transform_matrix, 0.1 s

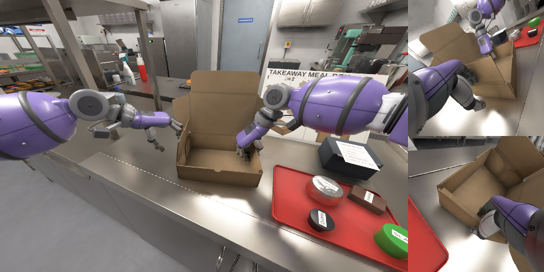R 571 -72 923, 9 -31 -95, -17 93 -32, 4, tips 16 38 123, 20 57 124, 3 57 124, -12 54 120. L 505 202 994, 18 -23 -96, -61 73 -29, 51, tips 15 -13 125, 21 -80 125, 4 -80 126, -13 -81 122. Base. Head 13 36. Camera 188 19 1271, 79 18 -58, 22 -98 0
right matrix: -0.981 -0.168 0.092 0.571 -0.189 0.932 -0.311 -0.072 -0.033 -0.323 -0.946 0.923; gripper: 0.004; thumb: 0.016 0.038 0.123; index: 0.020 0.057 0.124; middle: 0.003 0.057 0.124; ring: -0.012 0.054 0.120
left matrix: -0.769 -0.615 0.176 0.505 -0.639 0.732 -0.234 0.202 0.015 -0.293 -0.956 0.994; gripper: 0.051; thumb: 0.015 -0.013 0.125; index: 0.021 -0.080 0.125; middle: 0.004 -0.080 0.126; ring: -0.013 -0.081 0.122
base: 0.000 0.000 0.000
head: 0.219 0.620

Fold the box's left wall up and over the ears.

right matrix: -0.982 -0.167 0.090 0.571 -0.188 0.928 -0.323 -0.072 -0.030 -0.334 -0.942 0.922; gripper: 0.000; thumb: 0.015 0.074 0.103; index: 0.020 0.039 0.116; middle: 0.004 0.048 0.119; ring: -0.012 0.050 0.119
left matrix: -0.859 -0.494 0.132 0.508 -0.511 0.831 -0.217 0.188 -0.002 -0.254 -0.967 1.005; gripper: 0.053; index: 0.022 -0.082 0.125; ring: -0.012 -0.080 0.122
